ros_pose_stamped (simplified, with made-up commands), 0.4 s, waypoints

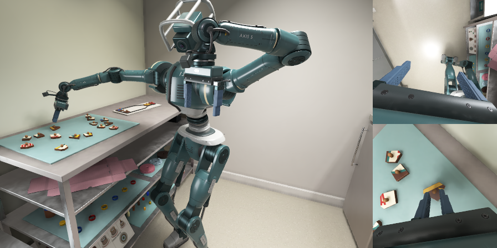R 553 -624 926, 40 -4 -92, -12 -99 -1, 22. L 318 375 1179, 0 0 -100, 0 -100 0, 110. Base. Camera 755 809 1335, -62 -71 -32, -76 65 3
right_pose: {position: {x: 0.5532, y: -0.6242, z: 0.9257}, orientation: {x: 0.977, y: -0.059, z: 0.203, w: 0.008}}
right_gripper: {position: 0.0219}
left_pose: {position: {x: 0.3185, y: 0.3751, z: 1.1794}, orientation: {x: -1.000, y: -0.001, z: -0.001, w: 0.000}}
left_gripper: {position: 0.1100}
base: {forward: 0.0000, left: 0.0000, turn_left: 0.000}

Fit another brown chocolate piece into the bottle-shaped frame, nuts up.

right_pose: {position: {x: 0.5623, y: -0.6221, z: 0.9210}, orientation: {x: 0.977, y: -0.059, z: 0.206, w: 0.009}}
left_pose: {position: {x: 0.3181, y: 0.3751, z: 1.1796}, orientation: {x: -1.000, y: -0.001, z: -0.001, w: 0.000}}
base: {forward: -0.0002, left: -0.0001, turn_left: 0.000}
